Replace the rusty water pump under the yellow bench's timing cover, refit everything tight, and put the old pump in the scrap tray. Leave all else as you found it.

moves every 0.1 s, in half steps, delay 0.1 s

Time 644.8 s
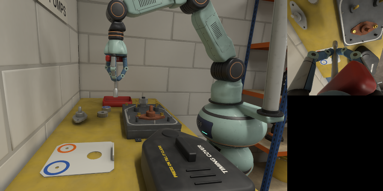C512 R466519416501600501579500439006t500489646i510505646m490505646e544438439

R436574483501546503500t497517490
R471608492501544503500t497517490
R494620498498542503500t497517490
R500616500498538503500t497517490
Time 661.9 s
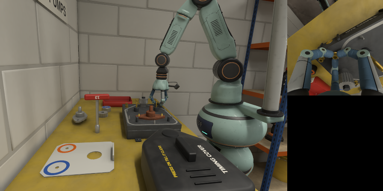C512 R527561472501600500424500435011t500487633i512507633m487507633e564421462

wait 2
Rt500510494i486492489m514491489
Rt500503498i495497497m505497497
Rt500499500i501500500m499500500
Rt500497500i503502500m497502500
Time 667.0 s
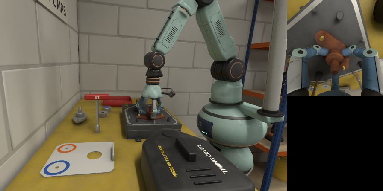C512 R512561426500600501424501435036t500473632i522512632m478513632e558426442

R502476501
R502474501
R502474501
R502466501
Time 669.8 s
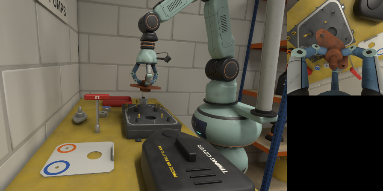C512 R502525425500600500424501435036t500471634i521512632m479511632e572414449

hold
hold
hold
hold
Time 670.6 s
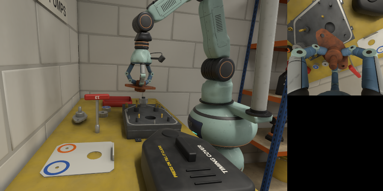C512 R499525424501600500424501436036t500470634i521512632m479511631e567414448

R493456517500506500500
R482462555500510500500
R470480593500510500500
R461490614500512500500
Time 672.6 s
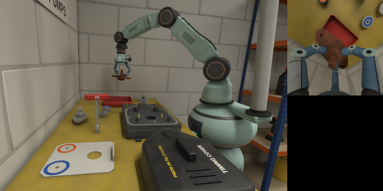C512 R462529533501600500404501472036t500469635i522511632m481511630e533440487

R498614503502512501500
R499592497502508501500
R499564497502504501500
R501530498502502501500
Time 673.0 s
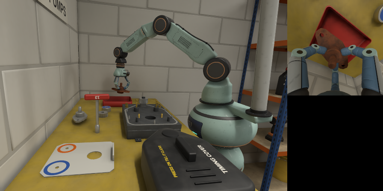C512 R461553534500600501402500480036t500469635i522511632m481511630e526450492

hold
R501496498
hold
R498500499i472486472m525484473
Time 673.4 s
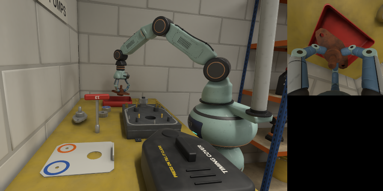C512 R462554534500600501402500480036t500469635i522511632m481511630e526450492

R499514497502500504500
R499532497504500508500
R499544497504500508500
R499550497
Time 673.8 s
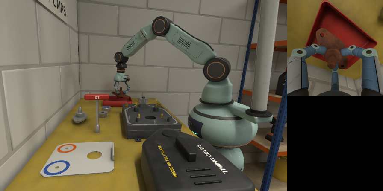C512 R461559534497600503402497480036t500469635i521511632m480511630e525451491

R500546500
R500540500
R500528500
R501520498
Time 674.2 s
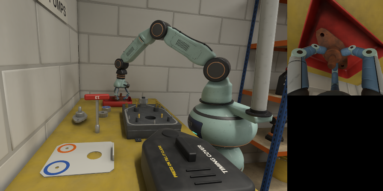C512 R461569534495600503402496480036t500469635i521511631m480511630e523455493

hold
Rt500521492i474485475
hold
hold
R503508499499500502500t500511496i485491489m516491488
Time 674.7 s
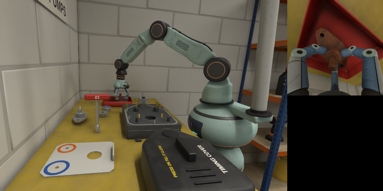C512 R461569534496600504402497480036t500470634i520512630m479511630e522456493

R503500499t500500499i499500500m501500500
Rt500498500i501501500m499501500
R501500498t500496501i503502500m496502500
Rt500496502i507503502m494503502
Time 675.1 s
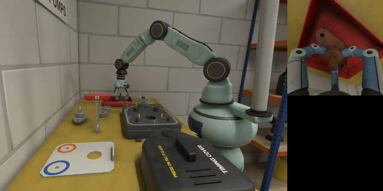C512 R461569534495600503402496480039t500468634i521514631m478512631e523456493

Rt500497501i508503502m494504502
Rt500501499i506502502m496503503
hold
hold
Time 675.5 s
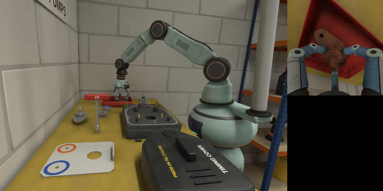C512 R461569534495600503402496480050t500466635i528516633m472516633e523455493

R500476500
R500448500
R500422500500504500500
R499408494498508499500
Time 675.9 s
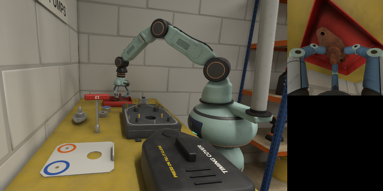C512 R461561534495600503402496480050t500467634i529516633m471516634e526450491

R484418463498520499500
R469442425498532499500
R458470398497536498500
R451488384497536498500
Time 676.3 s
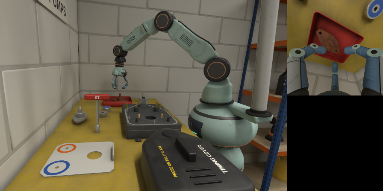C512 R457546523496600503400496499050t500467634i529516633m471516634e527444483

R449496383497534501500
R450496378497534501500
R450496378496534499500
R450496378496534499500
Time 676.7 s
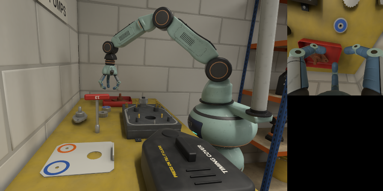C512 R446544496497600502403497525050t500467634i529516633m471516634e522446471

R451496381498534499500
R451498381498536499500
R449498380497536501500
R451498381497534501500
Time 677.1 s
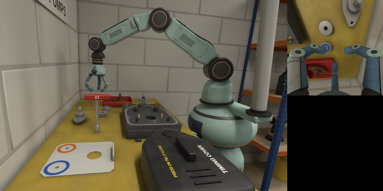C512 R435544470499600502413498550050t500467634i529516633m471516634e516452459

R453502385498534499500
R458510396498534499500
R472530432497528501500
R486542471497520501500
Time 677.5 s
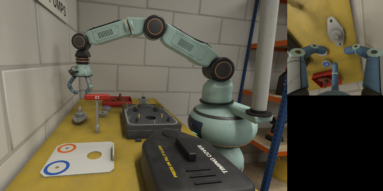C512 R425545446500600502429499570050t500467634i529516633m471516634e509465449

R497530493497512501500
R500510500
hold
hold
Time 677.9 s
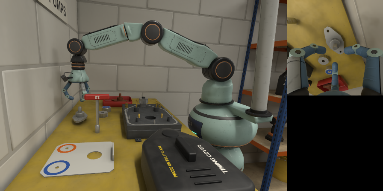C512 R424550444500600500434500575050t500467634i529516633m471516634e508467449

R501518503
R501534503500502500500
R502542501
R500540500
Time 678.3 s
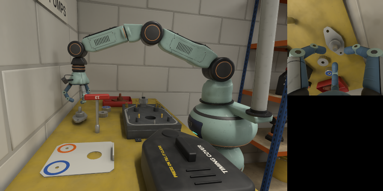C512 R424555444500600500435500576050t500467634i529516633m471516634e507469449

R500538500
R500538500
R500538500
R500538500
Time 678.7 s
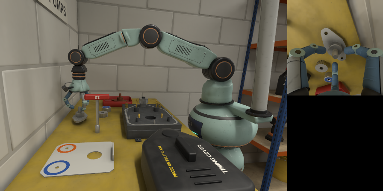C512 R424563444500600500435500576050t500467634i529516633m471516634e506472449

R500536500
R500532500
R500518500
R500506500
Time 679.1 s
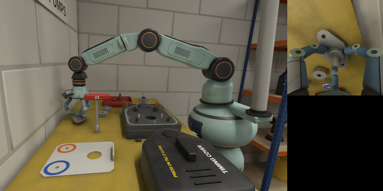C512 R424571444500600500435500576050t500467634i529516633m471516634e505476449

hold
hold
R499502502t500513499i489494500m510495499
hold
hold
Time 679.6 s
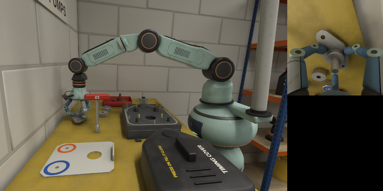C512 R424571444500600500435500576046t500469634i527516633m473515634e504476449

Rt500505497i494496496m506496496
Rt500514490i483489486m518489486
Rt500522484i473484475m528484475
Rt500524483i471483473m529483473
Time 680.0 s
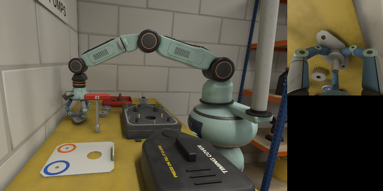C512 R424572445500600500435500576036t500475633i522513633m477513633e504477449

R500500500i472483475m529483475
hold
R500498500t500523484
R500490500
R500480500
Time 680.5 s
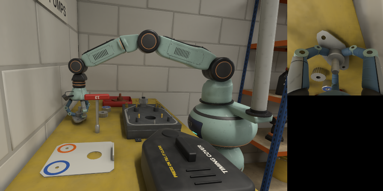C512 R424571445500600500435500576035t500475633i522513632m477514632e504477449

R500474500
R501476498
R500482500
hold
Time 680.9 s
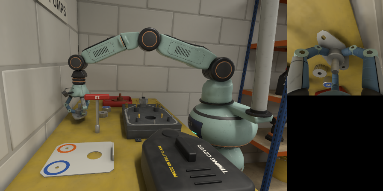C512 R424567444500600500435500576035t500475633i522513632m477514632e505474449

hold
hold
R501474498500494500500
R501446498501486498500
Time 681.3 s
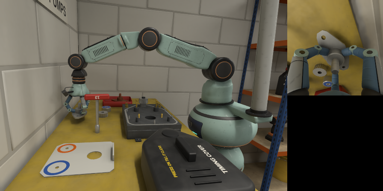C512 R424565445500600500433500574035t500475633i522513632m477514632e506473449

R502414501501478498500
R502392501500472500500
R500378500500468500500
R503376499501468498500
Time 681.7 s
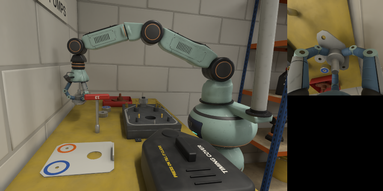C512 R424543445500600501420500559035t500475633i522513632m477514632e509465449

R519382496501464498500
R540396491500462500500
R575432483498462499500
R602468478499464497500
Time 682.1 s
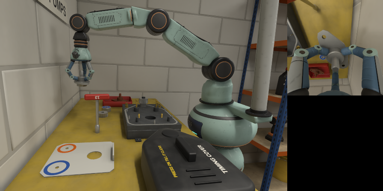C512 R433522443500600501406500535035t500475633i523511632m477514633e519449449

R618490477501466498500
R621496476501468498500t500523483i471486476m528481475
R623498476499468497500
R623498476499466497500
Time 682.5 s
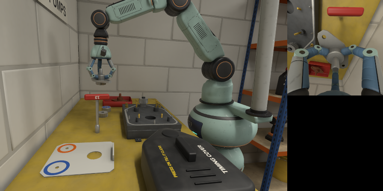C512 R459522437501600501400501510035t500475633i523512632m477514633e539428448

R622496474499466497500
R619496475499468497500
R622498474499468497500
R621498476501468498500
